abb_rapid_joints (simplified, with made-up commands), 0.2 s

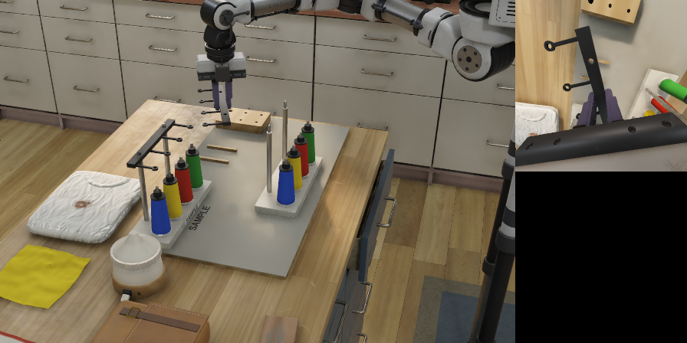R joints 30 100 -91 82 -80 90 116, 812 118 162, 0 0 -100, -89 -45 0, 17. Torso joints 622. Base. Camera 234 1516 897, 28 -80 -52, -95 -33 -1
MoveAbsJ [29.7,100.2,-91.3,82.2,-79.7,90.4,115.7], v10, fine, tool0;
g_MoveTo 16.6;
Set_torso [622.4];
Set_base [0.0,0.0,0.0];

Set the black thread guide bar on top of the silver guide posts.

MoveAbsJ [30.0,101.0,-90.0,82.9,-79.2,91.6,106.9], v80, fine, tool0;
g_MoveTo 0.3;
Set_base [0.1,0.1,0.0];
